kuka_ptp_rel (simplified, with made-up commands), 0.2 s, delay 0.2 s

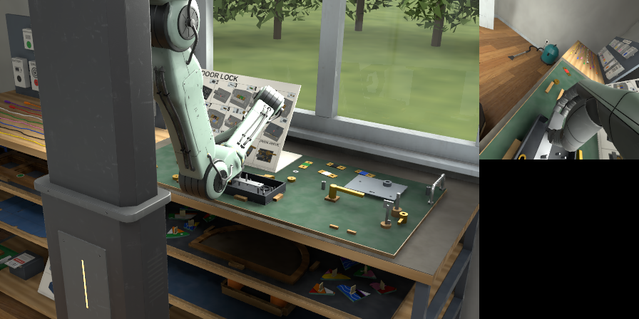R joints -2 13 103 39 -110 -72, 509 134 70, -2 -2 -100, 0 100 -2, 37, tips 19 26 149, 31 82 150, 8 82 150, -14 51 68. Torso joints 710. Base. Camera -799 -758 735, 78 51 -37, 55 -83 1

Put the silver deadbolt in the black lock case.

PTP_REL {A1 0.03, A2 0.03, A3 -0.06, A4 0.01, A5 0.00, A6 -0.03}
GRIP(21.9)
